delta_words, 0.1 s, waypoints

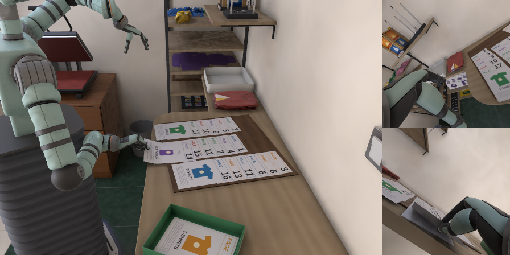R -183 688 1040, 70 69 17, 71 -70 -7, 0, tips 12 32 106, 14 43 105, 5 37 59. L -241 357 1331, 0 100 0, -84 0 -54, 81, tips 13 10 103, 18 -89 104, 3 -90 105. Base. Camera 722, 0 49 87, 100 0 0

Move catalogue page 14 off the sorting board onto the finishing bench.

R left 20 up 10 tipright 1 open 11t501487500i499518501m500500503 L near 1 tipaway 0 B499500500
